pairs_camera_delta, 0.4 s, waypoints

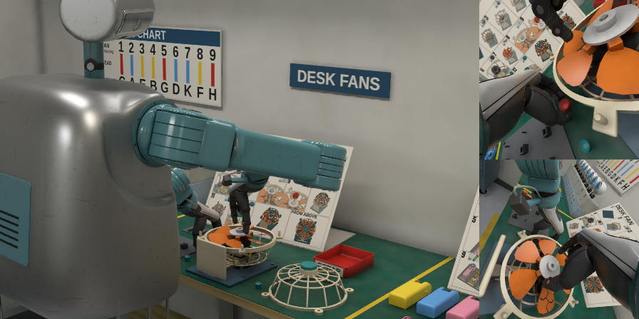R 2 160 1761, 0 97 23, -33 -22 92, 43, tips 15 7 124, 15 87 126, 6 44 74. L -87 231 1868, -1 97 23, -67 17 -73, 36, tips 15 -21 125, 23 -73 125, 7 -72 125. Base. Camera 1478, 1 -97 -23

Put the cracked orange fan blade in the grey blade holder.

R: position x=+0 y=+15 z=+4 grip=-7 thumb thumb_x=+0 thumb_y=+6 thumb_z=+0 index index_x=+0 index_y=-3 index_z=+0 middle middle_x=+0 middle_y=+0 middle_z=+0 | L: position x=-5 y=-34 z=-8 rotation rx=-0.2 ry=-0.3 rz=+0.3 grip=-1 thumb thumb_x=+0 thumb_y=+0 thumb_z=+0 index index_x=+0 index_y=-1 index_z=+0 middle middle_x=+0 middle_y=+0 middle_z=+0 | base forward=+0 left=+0 turn_left=+0.0
